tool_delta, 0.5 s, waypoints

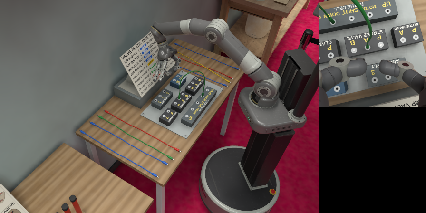R 87 1252 1424, 35 85 -39, -75 0 -66, 16, tips 0 -21 158, 30 125 157, 0 19 160, -30 123 158. Base. Camera 2344, 0 74 67, 100 0 0

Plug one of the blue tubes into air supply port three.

R581595493472484555499t500500500i500499500m500500499r500502499 B500500500
